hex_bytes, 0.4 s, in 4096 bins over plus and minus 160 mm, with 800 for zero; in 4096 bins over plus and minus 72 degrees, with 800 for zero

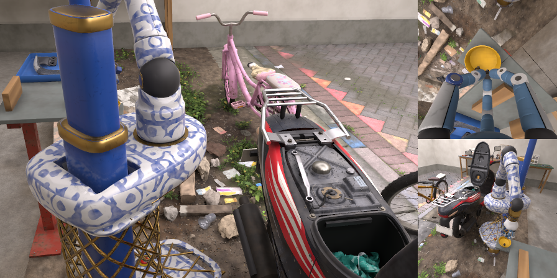R -382 627 1476, -3 100 6, -93 -1 -36, 8, tips 0 -12 146, 11 6 146, -10 6 146. Base. Camera 705, 1 49 87, 100 -3 0

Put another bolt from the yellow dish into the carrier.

8E759148780E6B7860FFF80081D7F57D47EA7EB8207E67ED800800800
